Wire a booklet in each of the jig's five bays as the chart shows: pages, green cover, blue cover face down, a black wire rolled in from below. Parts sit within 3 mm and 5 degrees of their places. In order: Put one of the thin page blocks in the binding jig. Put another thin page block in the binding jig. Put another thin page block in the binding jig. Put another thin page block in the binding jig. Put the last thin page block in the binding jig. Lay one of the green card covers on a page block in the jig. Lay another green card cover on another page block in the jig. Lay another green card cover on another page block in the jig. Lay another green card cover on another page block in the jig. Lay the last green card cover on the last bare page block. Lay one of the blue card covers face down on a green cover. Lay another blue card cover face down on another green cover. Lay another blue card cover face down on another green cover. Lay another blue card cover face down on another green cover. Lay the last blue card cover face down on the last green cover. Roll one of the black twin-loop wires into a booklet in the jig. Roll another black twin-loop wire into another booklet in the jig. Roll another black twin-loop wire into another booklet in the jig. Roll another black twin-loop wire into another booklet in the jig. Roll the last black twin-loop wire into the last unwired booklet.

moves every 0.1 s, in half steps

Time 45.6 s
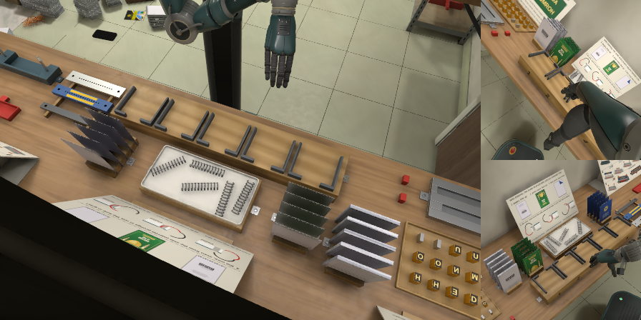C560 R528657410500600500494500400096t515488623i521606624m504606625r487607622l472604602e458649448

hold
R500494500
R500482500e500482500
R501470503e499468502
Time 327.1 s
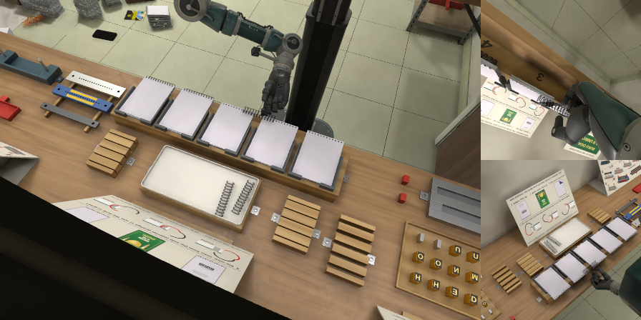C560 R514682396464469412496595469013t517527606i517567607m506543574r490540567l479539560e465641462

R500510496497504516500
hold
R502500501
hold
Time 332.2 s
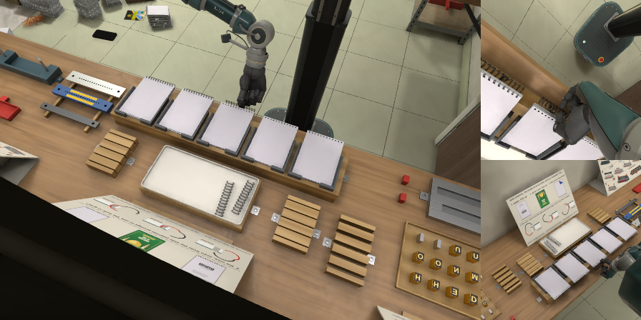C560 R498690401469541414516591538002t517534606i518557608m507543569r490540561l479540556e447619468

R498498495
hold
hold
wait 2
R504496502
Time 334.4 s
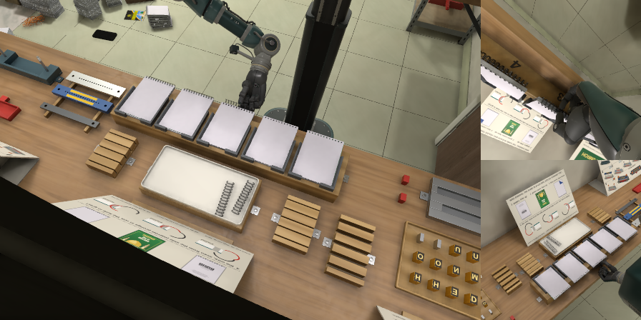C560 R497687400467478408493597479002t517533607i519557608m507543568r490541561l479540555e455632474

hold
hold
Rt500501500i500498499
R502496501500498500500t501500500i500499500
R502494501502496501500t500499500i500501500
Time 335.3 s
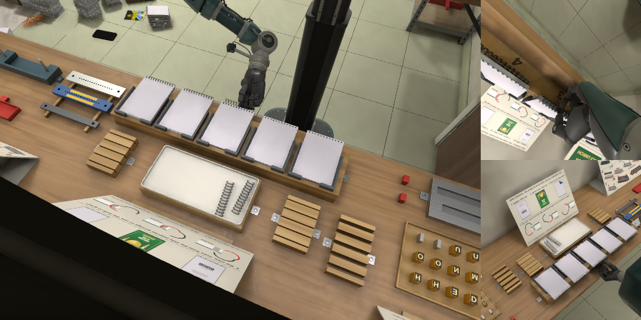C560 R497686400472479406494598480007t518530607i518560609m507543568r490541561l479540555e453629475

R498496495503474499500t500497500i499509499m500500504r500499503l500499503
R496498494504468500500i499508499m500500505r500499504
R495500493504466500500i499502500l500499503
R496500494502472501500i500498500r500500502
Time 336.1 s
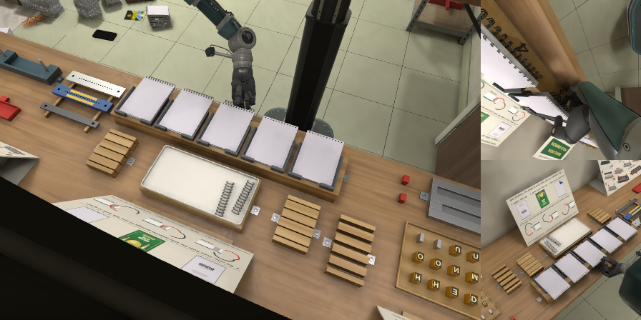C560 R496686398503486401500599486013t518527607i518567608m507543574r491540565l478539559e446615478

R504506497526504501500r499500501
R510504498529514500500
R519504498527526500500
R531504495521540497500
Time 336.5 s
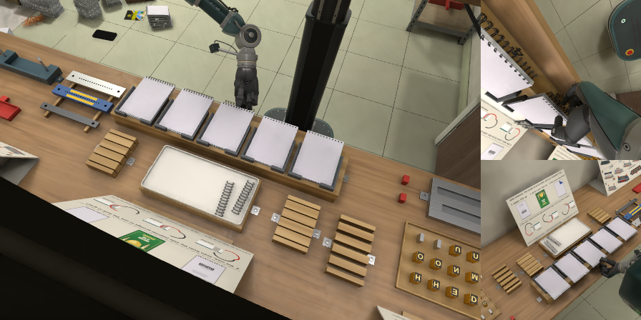C560 R498688397492505400500600505013t518528607i518567607m507543574r490540566l478539559e446616473

R537502491514554498500
R539500488506560501500
R536498486499558502500e568582437
R525496485491542505500
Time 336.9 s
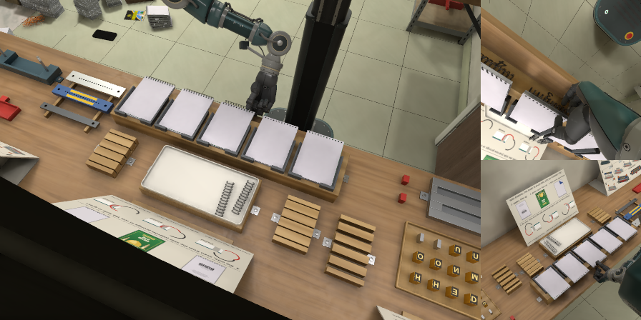C560 R504688395454511412504599510013t518527607i518567607m507543574r490540566l478539559e458633460

R513492486482526509500
R504492491479512512500
R504492497479504512500
R501494498485500508500
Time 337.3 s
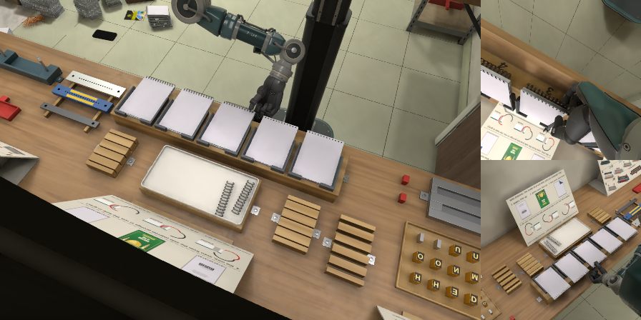C560 R505686393443495418497600496013t518527607i518567608m507543574r490540566l478539559e464640456

R502494496493500505500
R500496496
R500498496
R499500497501500498500
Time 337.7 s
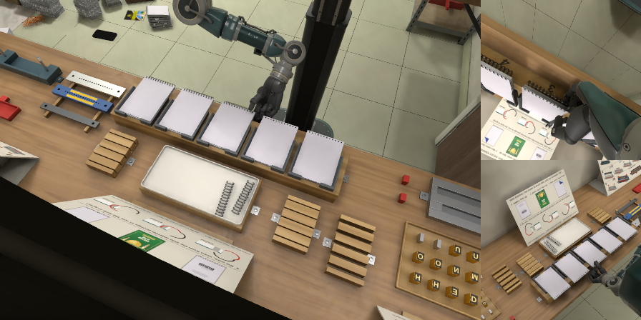C560 R504685392443492418495600493013t518527607i518567608m507543574r490540566l478539559e465640456

R501502498506500496500
R503504499512500493500
R503506499517500488500
R502508505519498487500
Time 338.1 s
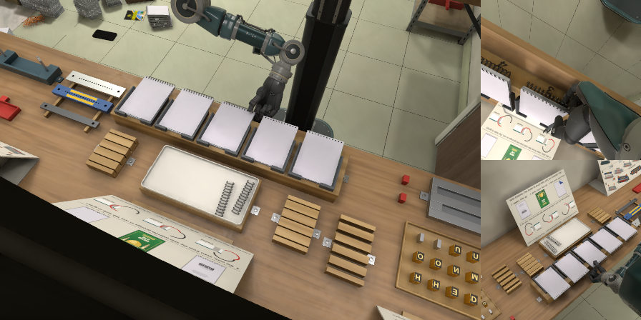C560 R504687392443502418501600501013t518527607i518567608m507543574r490540566l478539559e464639456

R505506513522498486500
R508504524526500483500
R510498529528500483500
R503488526539496479500
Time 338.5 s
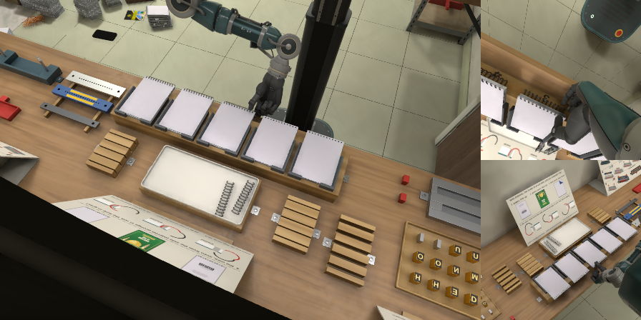C560 R505689396445524420513597520013t518527607i518567608m507543574r490540566l478539559e460636458

R491478518549492472500
R480472508555488469500
R475470501558484468500
R469474494557484469500
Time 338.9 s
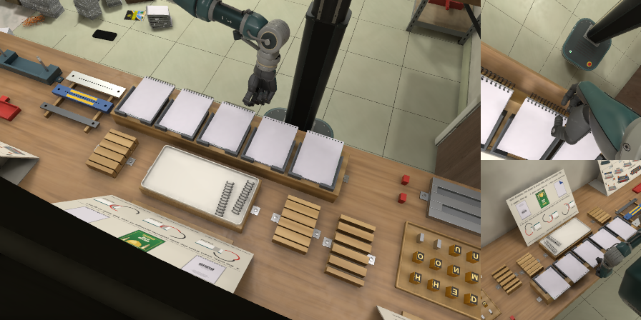C560 R503685399459559430528581552013t518527607i518567608m507543574r490540566l478539559e451623458

R466484488554484475500
R469494485546486478500
R476500486537490482500
R486504491525494490500
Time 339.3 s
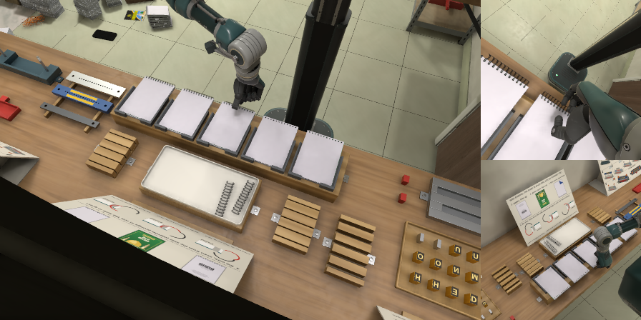C560 R496684397481588456533548581013t518527607i518567608m507543574r490540566l478539559e448615454

R497506496512498494500
hold
R501500503
hold
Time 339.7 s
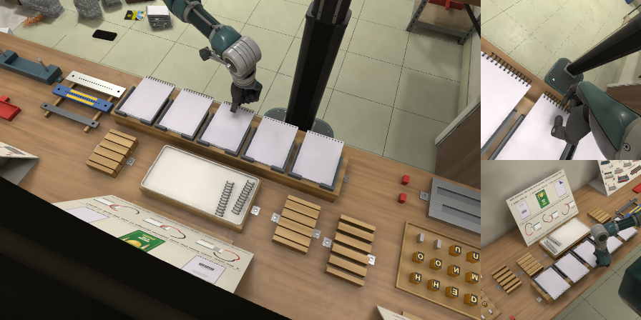C560 R496685397484591461534542584013t518527607i518567608m507543574r490540566l478539559e448615452

hold
R502494501
R502486501500504500500
R497466501499510497500
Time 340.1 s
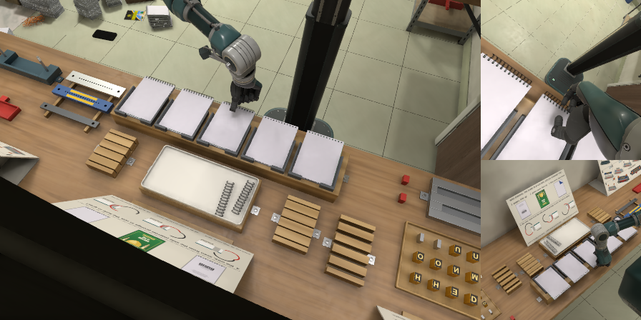C560 R496683397483591461535542584013t518527607i518567608m507543574r490540566l478539559e448615453

R490446497497516492500t500498500i500502500
R475434488495530487500
R460432477495544482500
R446446461495554478500e479460534
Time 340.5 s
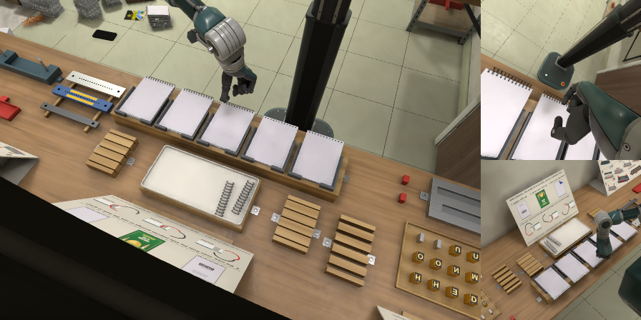C560 R490670394483591462556540573015t517526607i518569608m507543574r490540566l478539559e444608459

R436464449494560475500e485472531
R427482440494564475500
R424494437494564475500
R423502430493562477500
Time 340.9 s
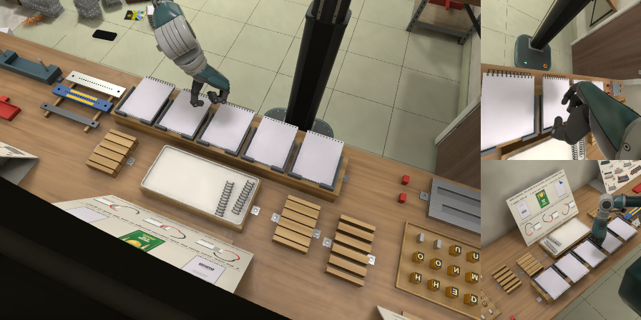C560 R474665382484593466589528536016t517526607i518569608m507543574r490540566l478539559e442605463

R420510426492562479500
R422520423492560479500
R423528421494558480500
R425536420493556481500e518524453
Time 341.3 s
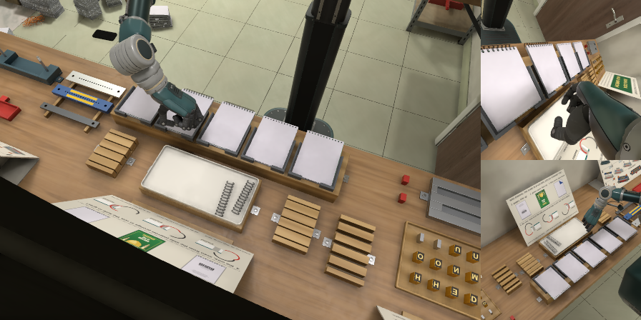C560 R458668367486594468599514497016t517526607i518569608m507543574r490540566l478539559e444609458

R430540420493552486500
R439546424494542488500
R451552432495532491500
R470544452497520496500
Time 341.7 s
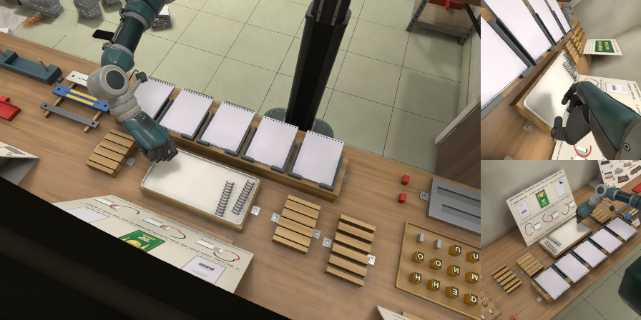C560 R443677351487595470592501462016t517526607i518569608m507543574r490540566l478539559e451615444

R487528472498508499500
R497512488499502502500
hold
hold
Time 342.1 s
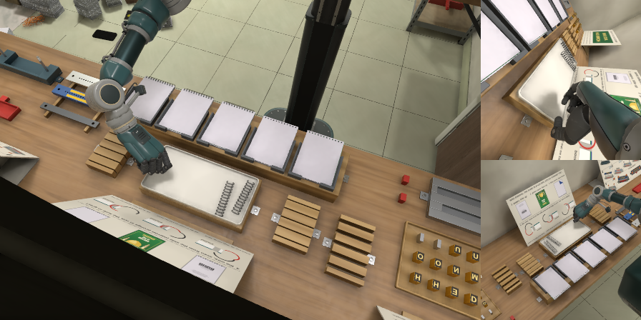C560 R439683345486595471590500456016t517526607i518569608m507543574r490540566l478539559e454617439

hold
hold
hold
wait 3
R512498499
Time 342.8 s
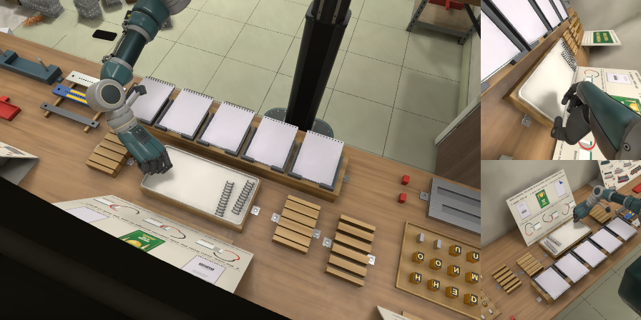C560 R439683345486594471590500456016t517526607i518569608m507543574r490540566l478539559e454617439

R520498494500498500500
R531500491503498499500
R543500485503496499500
R551502482503496499500
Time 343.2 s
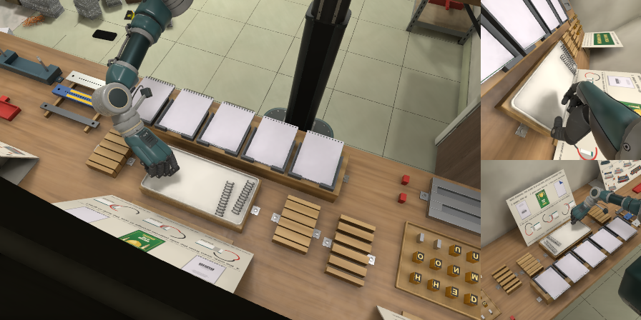C560 R445683342487595472591500458016t517526607i518569608m507543574r490540566l478539559e455617437

R552502483503496499500
R552502483503494499500e513498477
R552502483504494500500
R553502481505496498500
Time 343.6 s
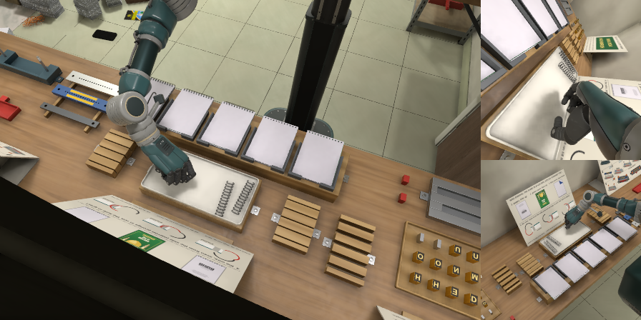C560 R456684338488596474592500461016t517526607i518569608m507543574r490540566l478539559e458617433

R553502481504496497500
R551502482503496499500
R552502483503496499500
R552502483503496499500
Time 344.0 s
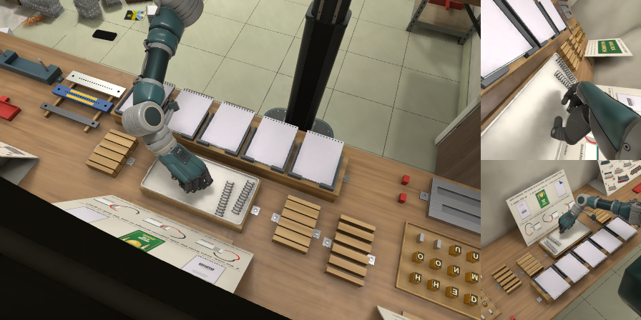C560 R465685334490597476593500463016t517526607i518569608m507543574r490540566l478539559e462619428

R552502483503496499500
R553502481503494499500
R553502481505494498500
R552502483
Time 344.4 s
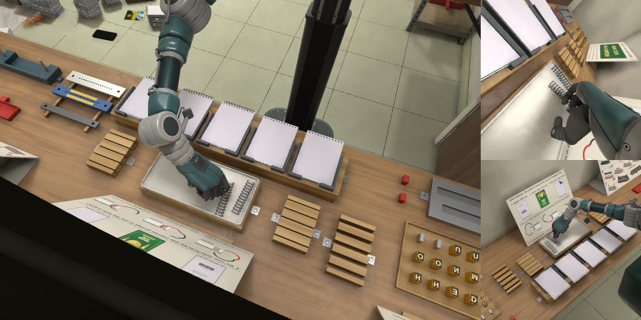C560 R477686330492597478594500467016t517526607i518569608m507543574r490540566l478539559e467619423

R550504484503496499500e525496470
R544506486503496499500
R535508488503496499500
R522512495
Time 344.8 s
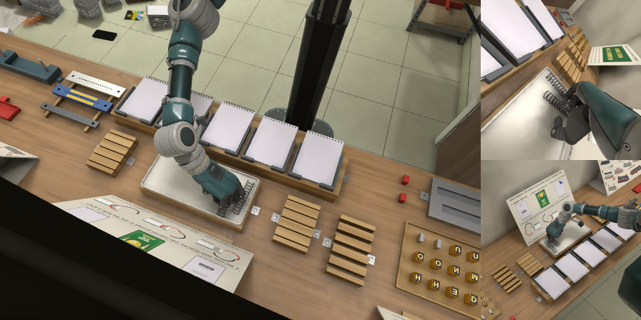C560 R486688326494598481595500470016t517526607i518569608m507543574r490540566l478539559e472619417

R509510500
hold
R501508503i499501501
R504508502
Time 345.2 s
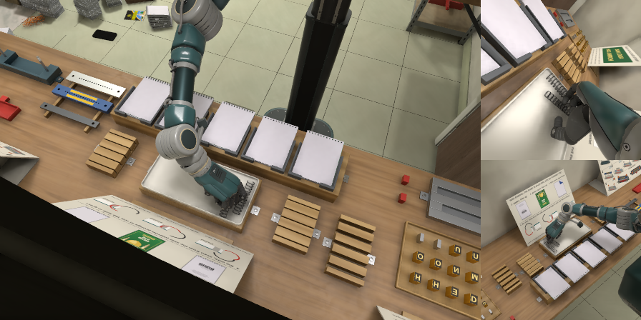C560 R488689326495598481596499471015t517526607i517568607m507543574r490540566l478539559e474620416

Rt500503500
Rt500505500i500501501
hold
hold
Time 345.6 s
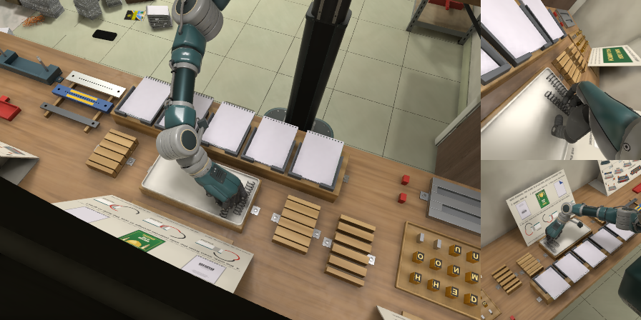C560 R488689326495598481596499471011t518530607i517568607m507543574r490540566l478539559e474620416

Rt500502500
hold
Rt500502500
hold
hold
Rt500502500
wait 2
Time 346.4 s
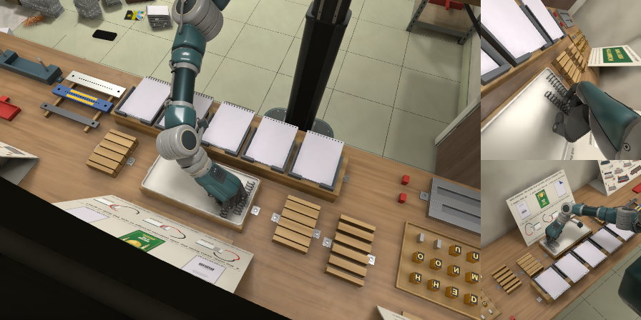C560 R488689326495598481596499471007t518534607i517567607m507543574r490540566l478539559e474620416

hold
Rt500498499i500499500m500500499r500500499
Rt500498499i500498500m500500497r500500497l501500498
Rt500499499l501500497
Ri500499500m500500497r500500497
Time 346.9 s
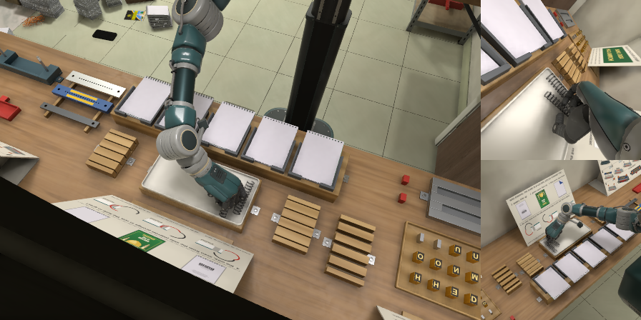C560 R488689326495598481596499471007t517533606i518565607m507543572r490540564l479539558e474620416

Rt500501499m500500497r500501498l500501498
Rr500501498
Rt500501500m500500498r500501498l500501499
hold
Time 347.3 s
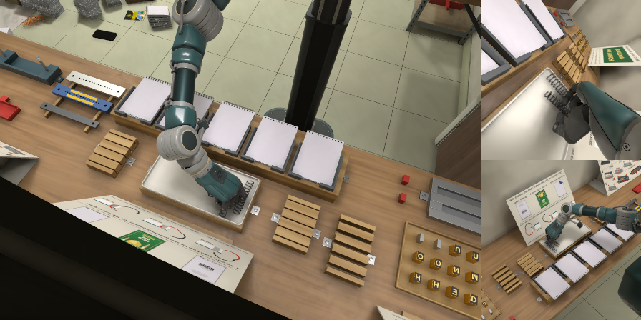C560 R488689326495598481596499471006t517534605i518565606m507543569r490541562l478540556e474620416

hold
Ri500500501
hold
Rl501500499
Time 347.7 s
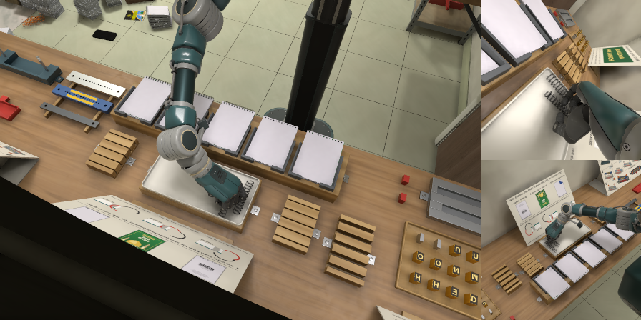C560 R488689326495598481596499471005t518534606i518565607m507543568r490541561l478540555e474620416

Ri500499500
Rt500501500
hold
hold
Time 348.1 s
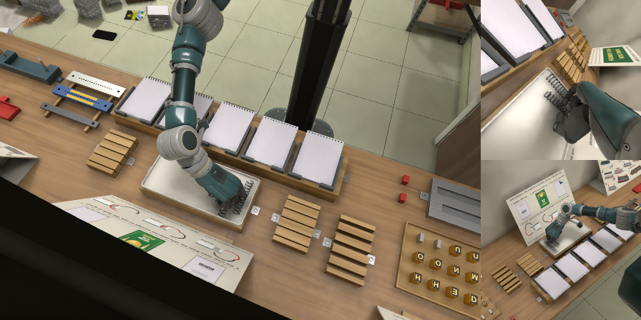C560 R488689326495598481596499471004t518535606i518564607m507543568r490541561l479540555e474620416

hold
hold
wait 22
R503494504
R506482510499498502500
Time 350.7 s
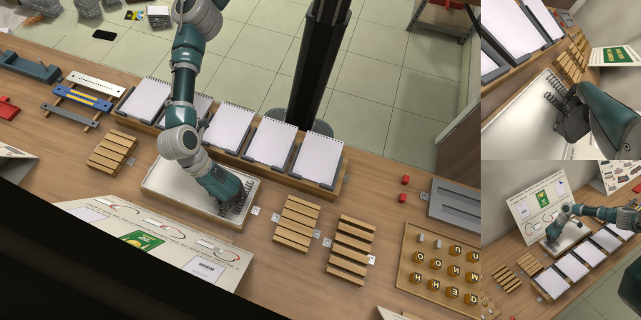C560 R488689326495598481596499471004t518535606i518564607m507543568r490541561l479540555e474620416

R524460525499486502500
R544446543500472500500
R566450561500454500500t500502501i500496501m499500506r500499505l500499505
R582464575500442500500e482494514
